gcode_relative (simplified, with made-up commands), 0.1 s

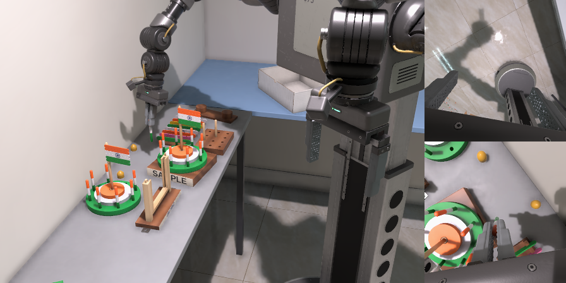R 328 -594 150, 21 5 -98, 23 -97 0, 7. L 495 394 505, 0 0 -100, 0 -100 0, 110. Base. Camera 1019 827 908, -49 -73 -47, -83 56 -2

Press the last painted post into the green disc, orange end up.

T1 G91 G1 X21.1 Y9.1 Z-2.6 A0.3 B0.1 C0.1 S0.2
